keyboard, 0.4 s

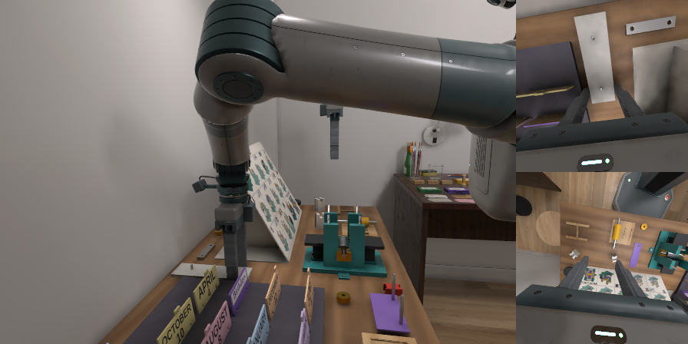R 241 135 1050, 0 100 0, -21 0 -98, 65. L -59 350 697, 0 100 0, 22 0 98, 63. Camera 363, -1 17 98, 100 3 0

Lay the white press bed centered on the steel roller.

L> x16
